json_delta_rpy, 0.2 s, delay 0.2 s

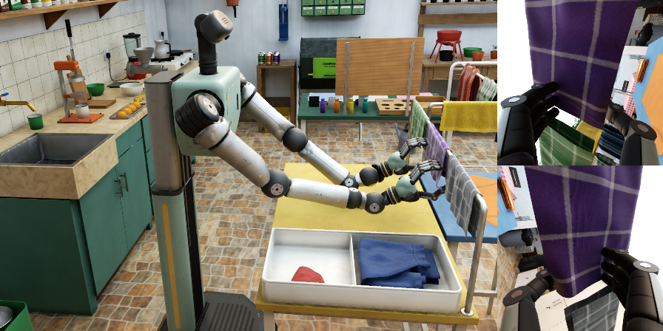R 845 -81 220, 89 0 46, -46 1 89, 65, tips 0 -42 145, 23 41 147, 0 41 147, -23 41 147. L 838 151 221, 88 0 47, 47 0 -88, 65, tips 0 42 145, 23 -41 146, 0 -41 146, -23 -41 146. Base. Camera 504 -1614 869, -18 91 -37, 98 18 -4

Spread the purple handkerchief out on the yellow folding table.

{"right": {"position": {"x": -4.5, "y": 0.5, "z": 0.8}}, "left": {"position": {"x": -4.3, "y": -0.4, "z": 0.7}}}
